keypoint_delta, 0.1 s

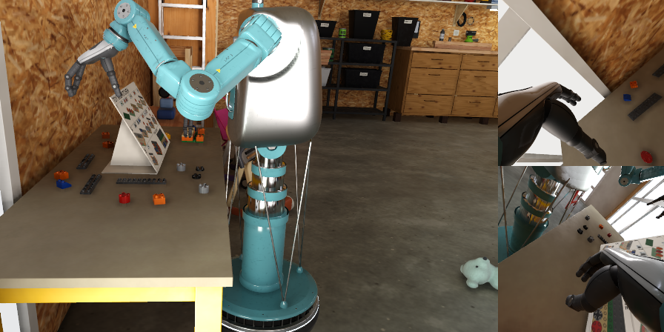R -233 436 1767, -1 100 0, 1 0 -100, 40, tips 15 19 124, 21 74 125, 4 75 125. L -400 181 1140, 0 100 -1, 100 0 10, 96, tips 15 12 123, 21 -106 124, 4 -106 125. Base. Camera 1223, 1 31 95, 100 -5 0

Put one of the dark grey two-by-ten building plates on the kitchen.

R500500499500499496500500505t500500500i500500500m500499500 L500500499500501500500501500 B501555474
